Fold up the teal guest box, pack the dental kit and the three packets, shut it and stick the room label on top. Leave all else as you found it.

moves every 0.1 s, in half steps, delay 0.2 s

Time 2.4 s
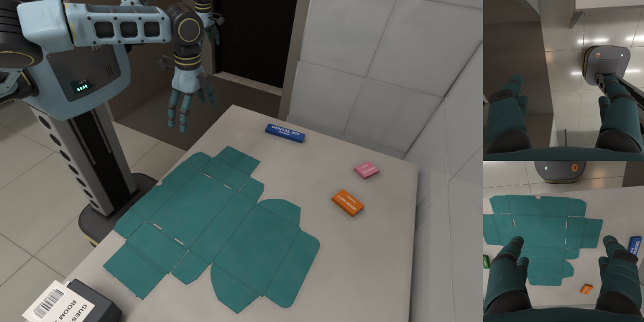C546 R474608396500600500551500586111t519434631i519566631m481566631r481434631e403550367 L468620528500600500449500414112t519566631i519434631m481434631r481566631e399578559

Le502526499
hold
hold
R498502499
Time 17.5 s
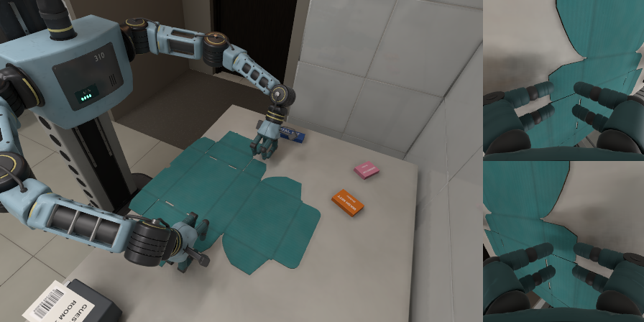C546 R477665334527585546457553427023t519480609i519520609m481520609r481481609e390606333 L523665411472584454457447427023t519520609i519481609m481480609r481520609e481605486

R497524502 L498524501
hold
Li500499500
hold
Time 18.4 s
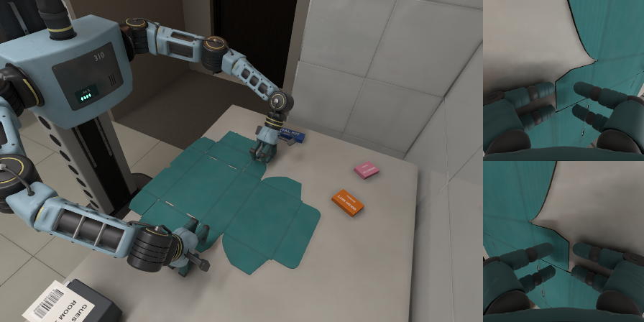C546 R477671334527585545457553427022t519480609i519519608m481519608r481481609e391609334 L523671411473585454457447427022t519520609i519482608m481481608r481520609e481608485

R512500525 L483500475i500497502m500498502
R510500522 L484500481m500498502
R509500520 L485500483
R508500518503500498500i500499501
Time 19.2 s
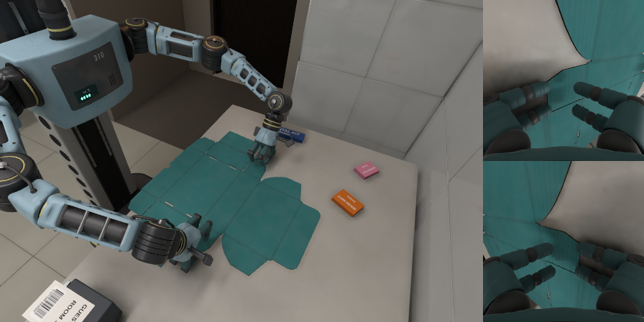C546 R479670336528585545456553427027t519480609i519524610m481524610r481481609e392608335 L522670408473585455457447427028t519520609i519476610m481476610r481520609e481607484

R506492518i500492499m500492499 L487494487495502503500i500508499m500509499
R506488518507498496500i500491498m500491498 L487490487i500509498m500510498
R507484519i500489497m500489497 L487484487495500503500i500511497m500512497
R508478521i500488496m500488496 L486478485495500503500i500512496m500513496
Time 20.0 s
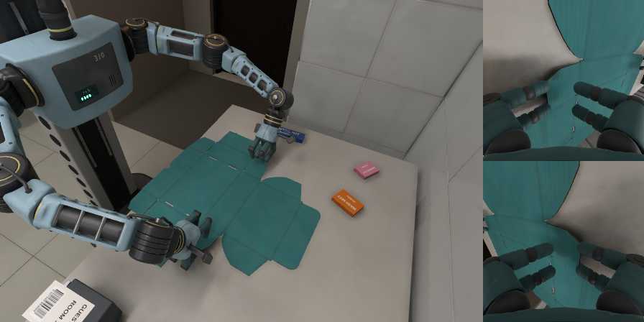C546 R479666337529583547457555429027t519480609i519524611m481524611r481481609e391607334 L522666408472583452458445428028t519520609i519476611m481476611r481520609e481606485

R520474542510498494500 L473474462490500506500m500511497
R519478540511498496500i500497502m500497503 L473478462491500508500i500503502m500504502
R519478540509500495500i500503505m500503506 L474478464491500508500i500497505m500498505
R520476542507500496500i500507507m500507508 L473476462i500493507m500494507
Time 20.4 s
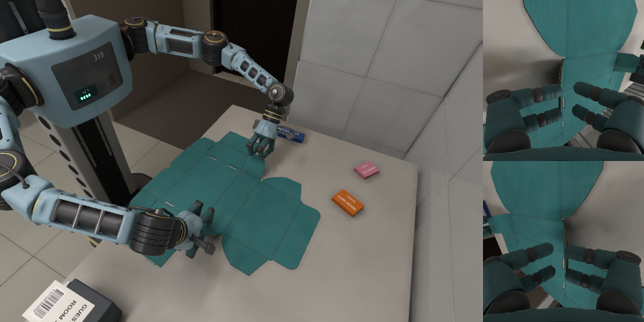C546 R482660341531580551459560431012t519480609i519509602m481508602r481481609e391606334 L519659404470580449459440431012t519520609i519492602m481492602r481520609e481604485

R523476547i500509508m500510508 L471478459i500490508m500491508
R527482554503500498500i500511508m500511508 L467482452497500502500i500489508m500490508
R531490561503500498500i500512507m500512508 L463490445497500502500i500488508m500489508
R532502562505500497500i500512506m500512507e528502520 L461500442495500503500i500487507m500488507
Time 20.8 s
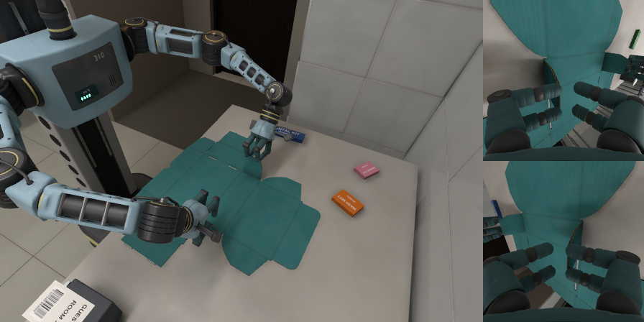C546 R485656346532578553460562433013t519480609i519510605m481510605r481481609e393605335 L516656399468578446460437433013t519520609i519490604m481490604r481520609e481603483

R534514561509500495500i500512506m500512506e528510523 L461514442491500505500i500487506m500488506
R533522557510500494500i500505502m500509504 L465524444490500506500i500493503m500490504
R530530554510500494500i500499498m500505501 L466530450490500506500i500500499m500494502
R523538547512500493500i500497497m500498497 L468538458489500504500i500504497m500497501
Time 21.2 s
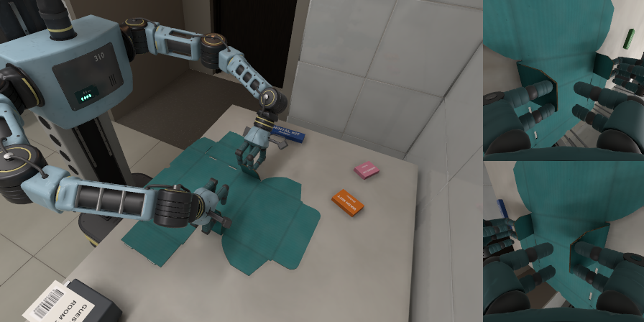C546 R491656356533576556461565435026t519480609i519523612m481523612r481481609e396605338 L510655388466576444461435435026t519520609i519477612m481479612r481520609e480603479

R517544537512502493500m500495496 L475544469489500504500m500499499
R511544526i500498499m500494496 L481544476489498504500m500501499
R506540518504502495500 L487540487m500502498
R503530512m500497498 L490530492m500503498
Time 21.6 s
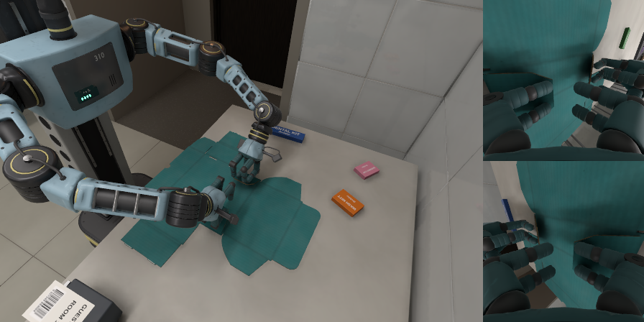C546 R495662364536571561464571439024t519480609i519521609m481522610r481481609e400609342 L505662381464571440463430439024t519520609i519480610m481475612r481520609e479608474

Rm500499500 Lm500503498
R498494501498500501500 L498496501502500499500t500511505i500489505m500491504r500511505
R495470496495500503500m500501501 L501470506505500497500t500521516i500477520m500472520r500523520
R494460494495500503500 L502460508507500496500t500533521i500468521m500458521r500532521
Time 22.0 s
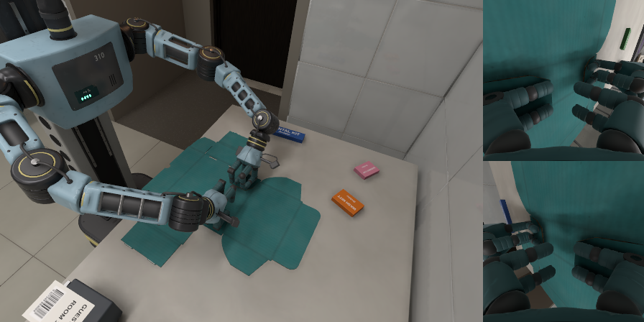C546 R496666365537570561464572440023t519480609i519520609m481519608r481481609e401613343 L504666380463569438465428440024t519520609i519480609m481478609r481520609e478612473

R494468494 Lt500537516i500460517m500454515r500534517
L500494507i500463506m500462506
R500496500 Lt500514501i500468500m500465498r500518501
Li500467494m500463491
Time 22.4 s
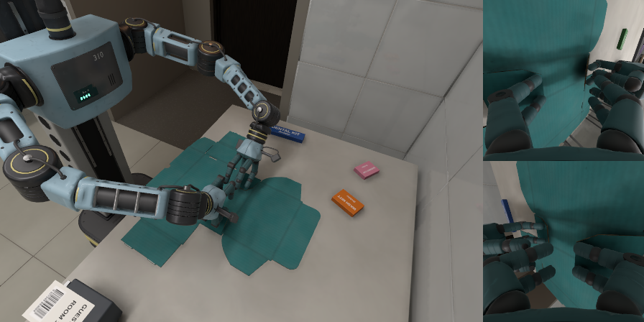C546 R495661364536572560463570438023t519480609i519520609m481520609r481481609e400610342 L505659380465572440463430439083t519558631i519459633m481462635r481553631e478608473

L501526506t500504499i500465491m500460488
R503498501498500501500 L502524508i500463488m500458485
R496478489492500507500r500499500 L509506520508500498500t500504499i500459484m500456482
R487456473485498511500 L520484537515500494500i500456481m500454479r500503500
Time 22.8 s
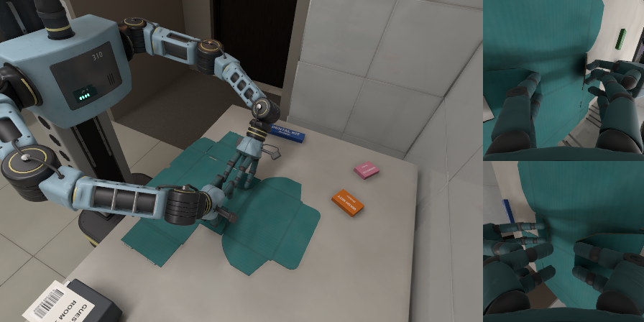C546 R494660364537571560463570439023t519480609i519520609m481520609r481481609e400610342 L505657380465572440463431439091t519564632i519457639m481457638r481564631e479607473

R475444454479500512500 L533470557518500492500t500501499i500458478m500455476
R465444440479500512500 L537458567518500492500t500499500i500471481m500469479r500500501
R452448431479500512500 L531448565516500491500i500497497m500499498r500499500
R447456434479502512500t500495500i500505500m500505500r500495500 L524450558516502491500i500516509m500518511
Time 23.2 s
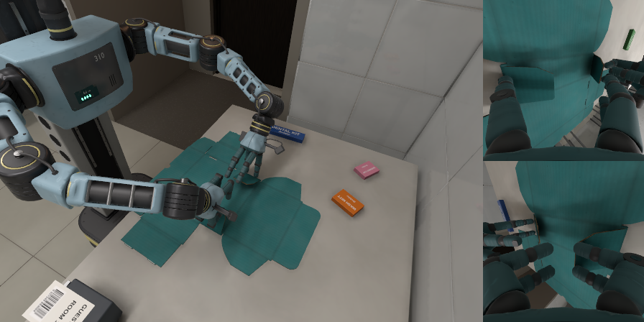C546 R493655359533577554460563434023t519480609i519520609m481520609r481480609e399605340 L509655386468578446461437433112t519567631i519416622m481414621r481567631e479603476

R449468465485514511500t500493502i500507502m500507502r500493502 L516460544516502491500i500522512m500523514
R452478501492530507500 L508468533519500489500i500518509m500519510
R451486531498540504500e426468457 L493474520522500487500i500510505
R449486544500546500500e427464462 L480476509526500485500e493458488
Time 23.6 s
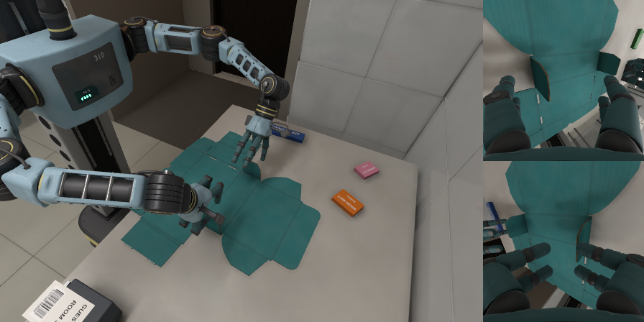C546 R485648350530584545453554430032t519475610i519524610m481524610r481476610e393598335 L513648395472584453457445428112t519567631i519427628m481426628r481566631e481597481

R448486549500548500500 L469482502528500484500i500502501
R449488551503548501500 L463484496529500483500
R451496552503548501500 L460486496529500483500
R451504552503548501500 L459486494529500483500
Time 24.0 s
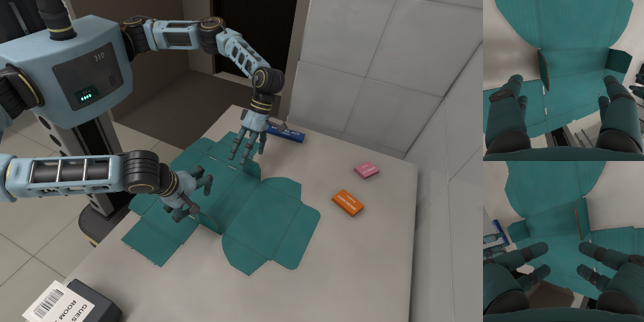C546 R477646356540585534437553443037t519474611i519526611m481526611r481473611e381592328 L510644396479592465453460421112t519566631i519433631m481433631r481566631e480591480

R451512552501548502500 L459488494529500483500
R451518552501548502500 L459488494528500481500
R451522552501548502500 L460490491527500482500
R451524552500548500500 L462494490526500485500
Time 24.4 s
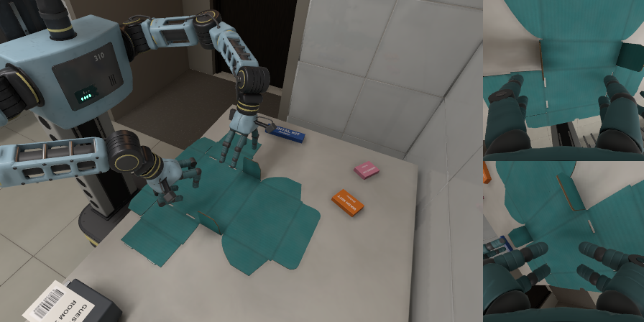C546 R471647363547585524425553461037t519474611i519527611m481526611r481473611e373588326 L505643396487597479451476416112t519566631i519434631m481434631r481566631e478585476

R451526552500548500500 L464500482522500487500
R453526551500548500500 L465506476519500489500
R454526552502548499500e529494511 L467514471512500493500
R454526552502550499500 L468522465507500496500
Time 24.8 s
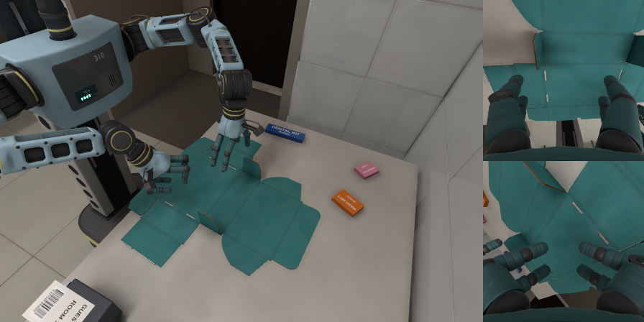C546 R462651371552585509416553485037t519474611i519527611m481526611r481473611e371585326 L498642393497600495449494414112t519566631i519434631m481434631r481566631e475581469

R454524552500550500500 L471528462
R455524550500550500500 L471532459
R455524550500548500500 L472536461
R455526550500548500500 L474540464
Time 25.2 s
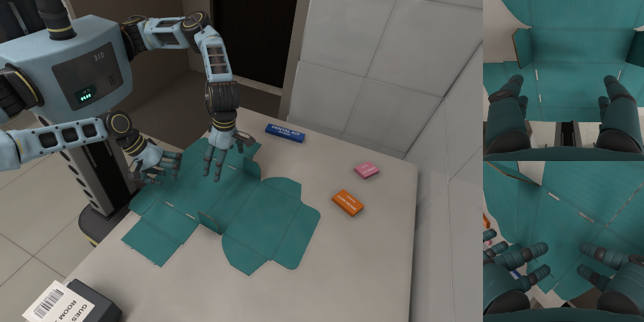C546 R456655378553585496415553506037t519474611i519527611m481527611r481473611e377584328 L494645388499600500449500414112t519566631i519434631m481434631r481566631e472582461

R455526550500548500500e576512539 L479544473
R457528549500546500500e577516545 L485548479
R463540543500538500500e568524541 L490554487
R468552533500528500500 L494558494
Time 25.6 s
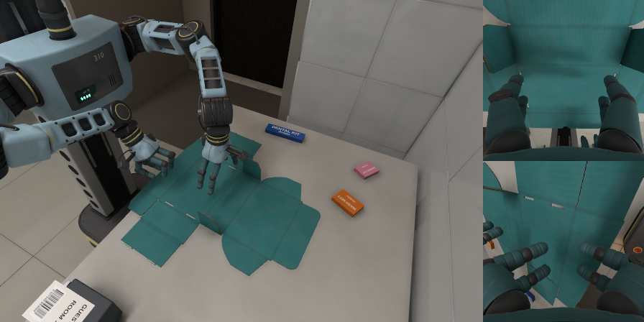C546 R448660387549585480421553532037t519474611i519527611m481527611r481473611e387586332 L490652381499600500449500414112t519566631i519434631m481434631r481566631e469586455

R474568522 L496560498
R480574517 L497558499
R485558511 L497552502
L498542504
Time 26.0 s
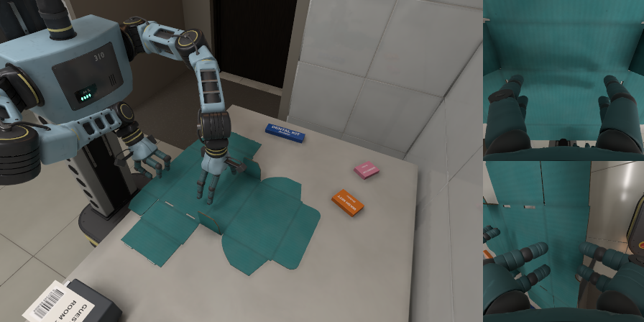C546 R443667391546585473427553543037t519474611i519527611m481527611r481473611e397591338 L489661380499600500449500414112t519566631i519434631m481434631r481566631e468591452

L499534503
L499528503
L498520501
Lt500499500
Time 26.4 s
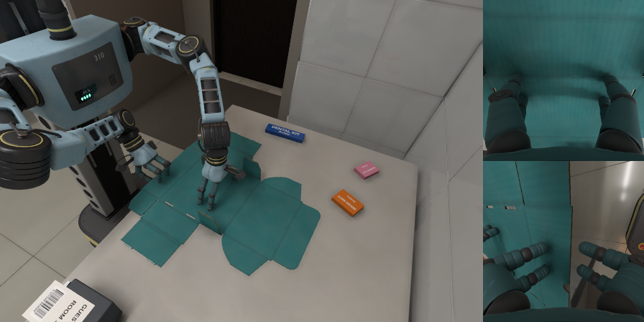C546 R441674392546585473427553543037t519474611i519527611m481527611r481473611e400596340 L489668380500600500449500414112t519567631i519433631m481433631r481566631e468595452

Li500501501m500501501
Li500502501
Lt500499501m500502501
hold
R509500495 Lm500503501
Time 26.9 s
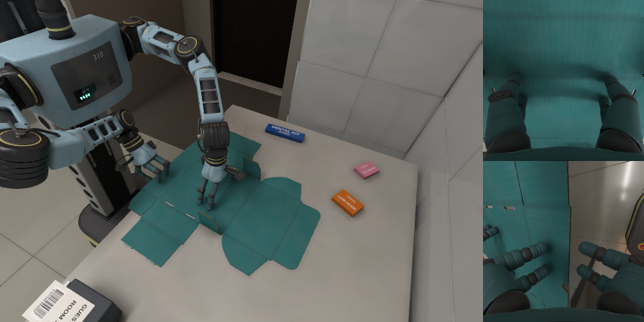C546 R441674392546585473427553543037t519474611i519527611m481527611r481473611e399596340 L489669380500600500449500414112t519566630i519433631m481432630r481566631e468596451

R522500487 Li500503501
R529500483500502500500 Lt500498501m500503502r500499501
R526498485
R517494490
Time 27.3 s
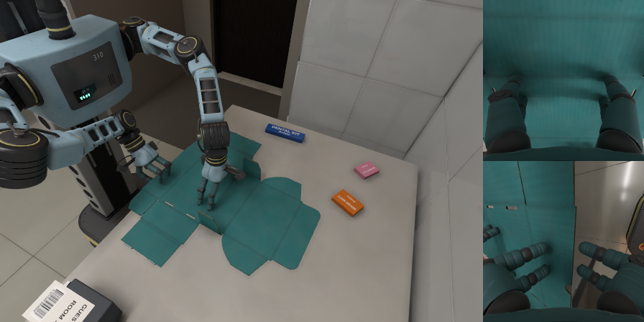C546 R442674392546585473427553543037t519474611i519527611m481527611r481473611e399596340 L489669380500600499449500414112t519567631i519433631m481433630r481566631e468596451

R509488495e498488501 Li500503502
R505480497e496480498 Lm500504502
R503472501
R508462498 Li500504501m500504501
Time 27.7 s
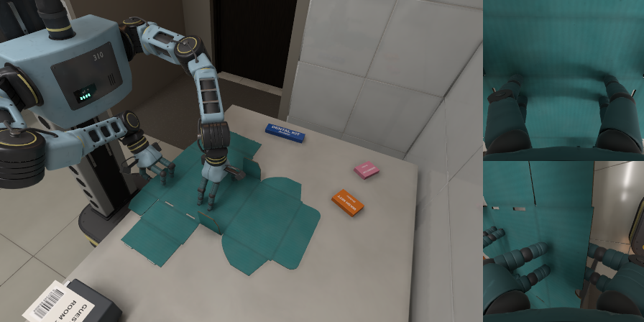C546 R446673390546585473428553544037t519474611i519527611m481527611r481473611e398595339 L489668380500600500449500414112t519567631i519433631m481433631r481566631e468596451

R513454495 Lt500498500i500504501
R522446487i500499499m500499499 Lm500505501
R533442481
R543444475 Lt500498501r500498501
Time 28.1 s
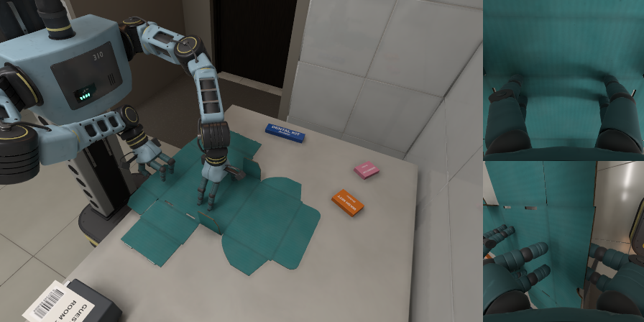C546 R447667389546584473428553544038t519474611i519528612m481528612r481473611e397592339 L489668380500600500449500414112t519566631i519434631m481433631r481567631e468596451

R555448468i500498498m500498498
R562460464499500498500t500502499i500497499m500497499r500503499 Lm500505502r500497501
R566476462497500495500t500507496i500489495m500489495r500511495e495486499
R562492464495500491500t500511494i500483491m500483491r500517491 Li500504502
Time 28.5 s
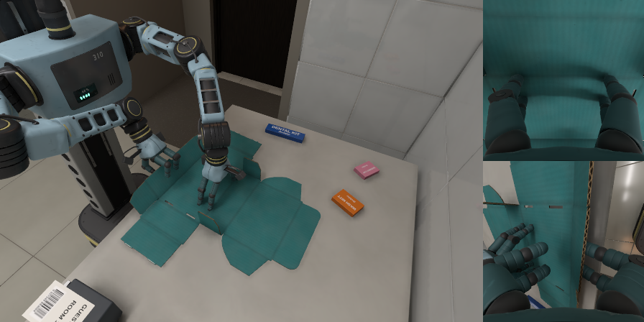C546 R453659385546585473428553544037t519474611i519527612m481527612r481473611e394587337 L489668380500600500449500414112t519566631i519434631m481433630r481567631e468596451

R557506467493500488500t500514491i500476485m500476485r500521486 Lr500497501
R550516471492500486500t500507497i500486492m500485492r500511494 Lt499498501m500505503
R540520477492500486500t500498502i500505504m500505504r500493505 Lr500497501
R528520484494500490500t500495503i500513509m500513509 Lm500506503
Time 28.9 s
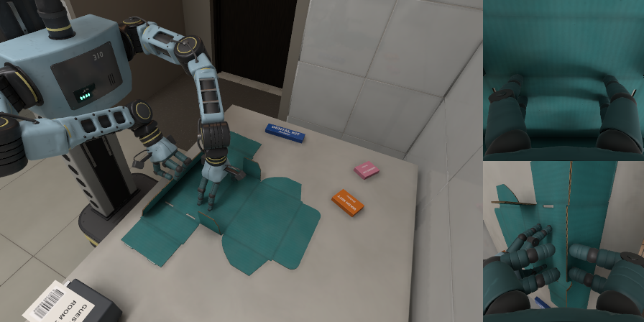C546 R463657380549582470430558542010t519484607i519511603m481511603r481491602e394586337 L489669380500600500449500414112t519566631i519433631m481433631r481567631e468596451

R519518489i500516510m500516510 Lr500497501
R512514493i500513507m500514507
Ri500510505m500511505 Lt500498501i500505502
R498502501502500503500t500496500i500513504m500513504r500495501
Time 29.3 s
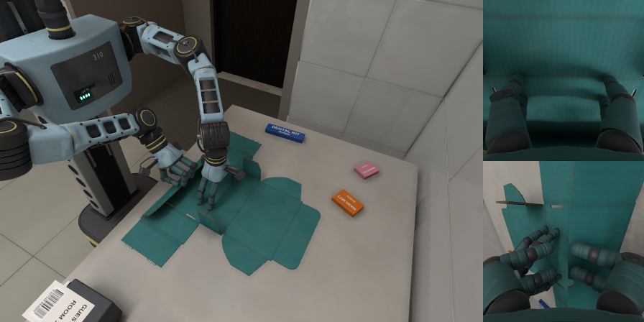C546 R467660377554578468433563540021t519481609i519518608m481518608r481482608e396589338 L489668380500600500449500414112t518566631i519433631m481433631r481566631e468596451

R484492509505500509500m500513504
R471482517508500514500t500494501i500516504m500516504r500493502
R455478526509500516500t500496502i500512503m500512503e488478495 Lm500507502
R444480535508500514500 Lt500498500
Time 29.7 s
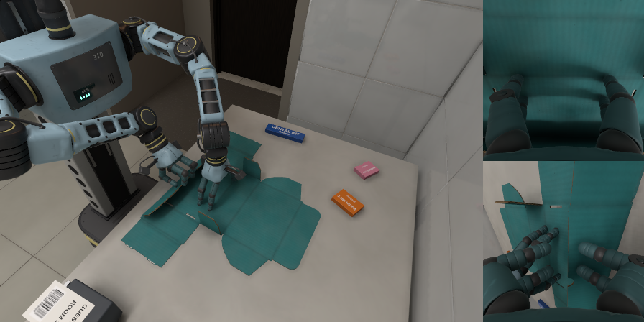C546 R466659378552580469432560541033t519477609i519527611m481527611r481478609e395588337 L489668380500600500449500414112t518566631i519434631m481433631r481566631e468596451

R434490541 Li500505501r500496501
R435484536503494505500t500487511i500524510m500525510r500486513 Lm500507502r500496502
R442462524501484502500t500486513i500517510m500519510
R452452510501468497500i500509508m500510508
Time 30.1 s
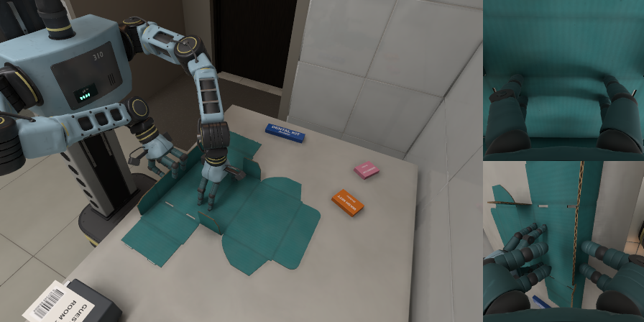C546 R457656383547584473428554543040t519474611i519531614m481531614r481474611e394586337 L489669380500600500449500414112t518566631i519434631m481434631r481567630e468596451

R457460493503450494500t500495504i500498502m500498502 Li500505502
R459476482504434491500m500493500e373502442 Lr500495502
R462486476503426489500i500496500e354514444
R464490475503422489500e346524456 L498518501500502500500t501497502
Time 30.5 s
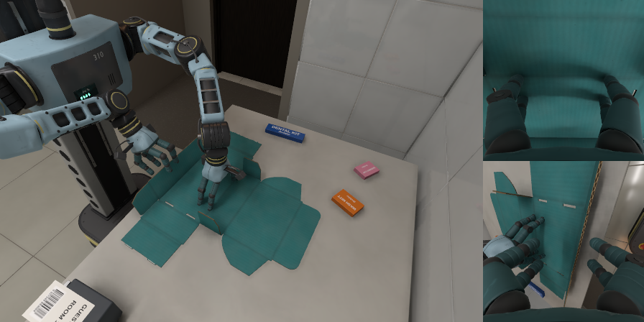C546 R449649385553583483422555529066t519460624i519543624m481544624r481461623e385583332 L489669380500600500449500414112t518566630i519434631m481434631r481567631e468596451

R465492476503422489500e346532467 Lr500495502
R465490476505422488500e353536482
R467490475504422486500e367538495 Lr500494502
R469490474505422485500e386536504 Li500505503
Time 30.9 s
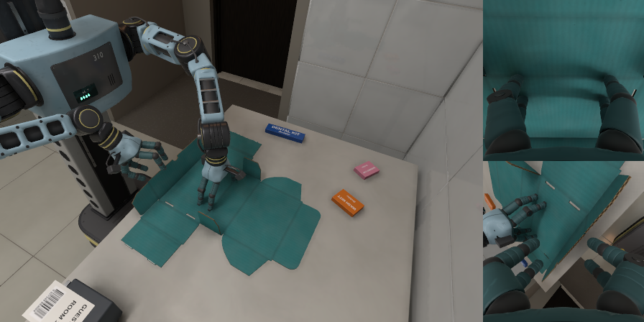C546 R443648381559580509420559495064t519460624i519540624m481540623r481460624e361586324 L489669380500600500449500414112t519566631i519434631m481434631r481567631e468596451

R470490473505422485500
R471488475505422485500 Li500506503m500507503
R471490475504422486500 Lt500498501
R475498477505426488500
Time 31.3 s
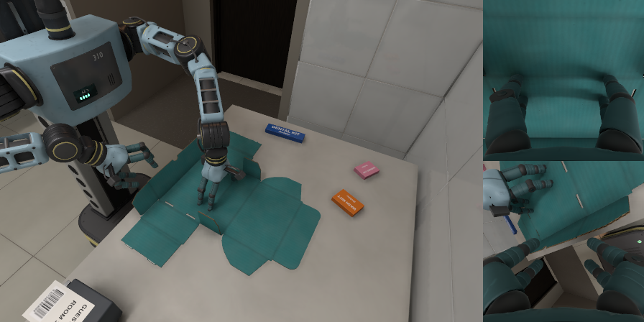C546 R437646377554576536434565463064t519460624i519540624m481540623r481460624e341592324 L489668380500600499449500414112t519566631i519433631m481434631r481566631e468596451

R478512483506436490500
R484538489505452492500
R491566493502470496500 Lm500508503
R496572498 Li500507502
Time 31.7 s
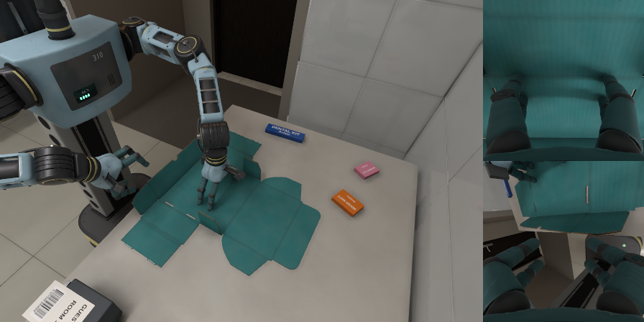C546 R433646374543572555455570444064t519460624i519540624m481540623r481460624e337595324 L489668380501600499449500414112t519566632i519433631m481433631r481566631e468596451

R500552500 Lt499498500
hold
hold
hold
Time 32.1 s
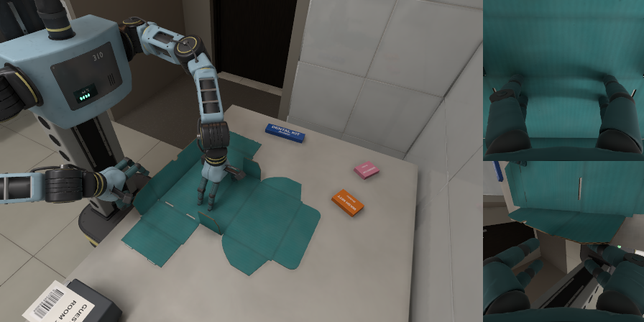C546 R431656374536570561464571440064t519460624i519540624m481540623r481460624e340597324 L489668380500600499449500414112t518566631i519434631m481434631r481566631e468596451

Lt500498501
Lr500494503
hold
hold
R503500501
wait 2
R512500486 Lr500493502
R524500470
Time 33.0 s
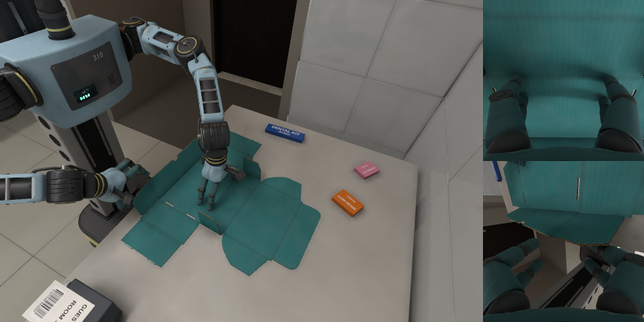C546 R431657373536571561463571440064t519460624i519540624m481540623r481460624e340597324 L489668380500600500449500414112t518566631i519434631m481434631r481567631e468596451

R540496462
R553490464e545486494
R563486477e557482494
R568484490
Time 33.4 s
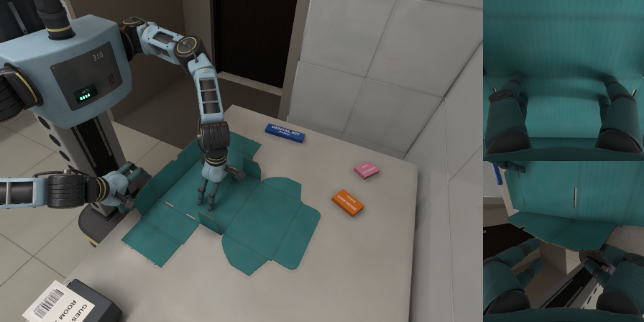C546 R434657370536571561463571440064t519460624i519540624m481540623r481460624e342597323 L489668380500600500449500414112t518566631i519434631m481434631r481566631e468596451

R569482506 Lt501498501
R565480520
R566482526499500498500
R569484522 Lm500508502
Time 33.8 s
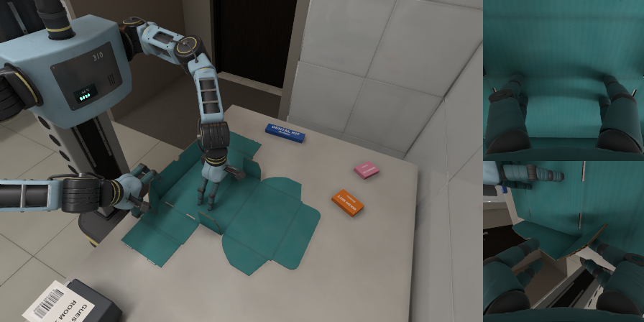C546 R443655367536571561463571440064t519460624i519540624m481540623r481460624e353594322 L489668380500600500449500414112t518566631i519434631m481434631r481566631e468596451

R572490516
R570492512
R555496526i500498500 Lt500497501
R534500543i500499500 Lm500508503r500493502
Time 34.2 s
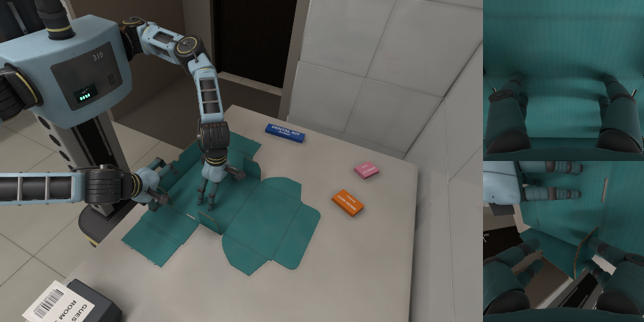C546 R454652370536571561464571439065t519460624i519541624m481540623r481460624e363593323 L489668380500600500449500414112t519566631i519434631m481434631r481566631e468596451

R515506556
R500510560e520488507
R492514558
R486518552m500499501 Lr500493503
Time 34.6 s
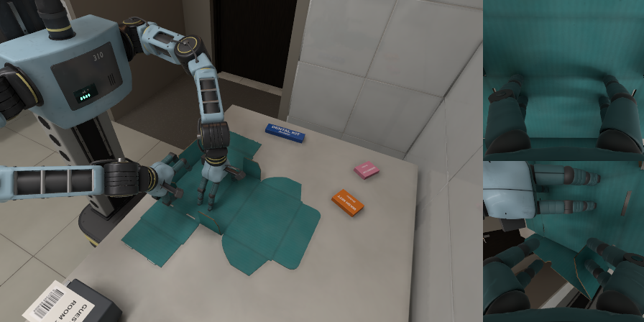C546 R462651375536571561464571439064t519460624i519540624m481541623r481460624e371592325 L489669380500600500449500414112t519566631i519434631m481434631r481566631e468596451

R486518543 Li500507502
R484518532m500499501
Rm500499500 Lt499498501
R495506508m500499500 Lm500509504r500492503
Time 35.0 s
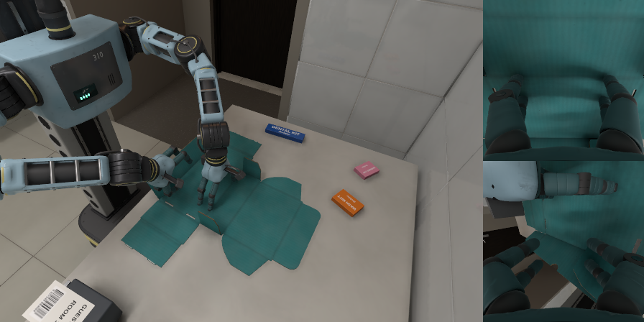C546 R461654385536571561464571439064t519460624i519540624m481540624r481460624e373591326 L489669380500600500449500414112t519566631i519434631m481434631r481566631e468596451

R507494489 Li500507503
R517484469
R520478451
R517478439
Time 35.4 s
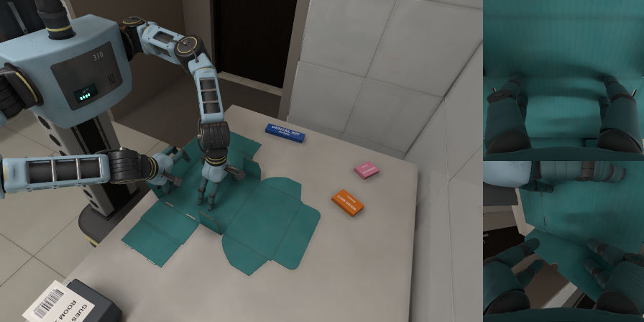C546 R459655386537570561464571439064t519460624i519540624m481539624r481460624e373591325 L489668380500600500449500414112t518566631i519434631m481434631r481566631e468596451

R509486432
R501492430m500501500
R491500433 Lt500497501
R483508436498500501500t500505495i500492492m500493492r500508492 Lm500508502
